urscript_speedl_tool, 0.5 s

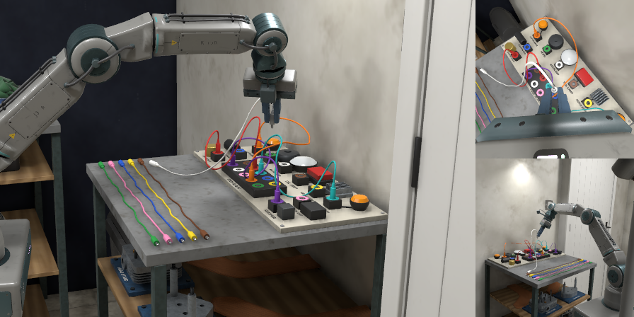R 84 430 1716, 8 88 46, 98 0 -17, 10. Base. Camera 606, 1 29 96, 100 -2 0

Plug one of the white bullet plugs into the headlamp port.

speedl(in_tool([0.061, 0.019, 0.213, -0.19, 0.18, 0.33]), a=5)
rq_move(255)
set_base([0.000, 0.000, 0.000])
